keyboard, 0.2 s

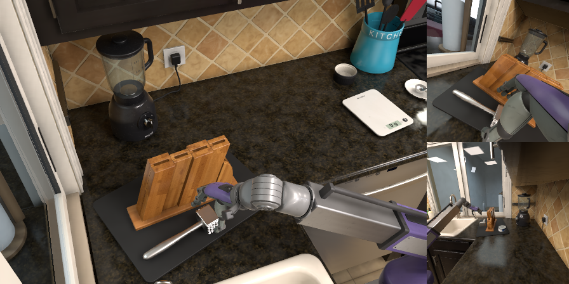R -20 958 660, -30 95 -10, -60 -10 79, 80, tips 15 0 122, 22 95 122, 4 95 123, -12 96 120, -28 95 102. Camera 1116, 0 72 70, 100 0 0

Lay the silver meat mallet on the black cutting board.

> d3 r5 s2
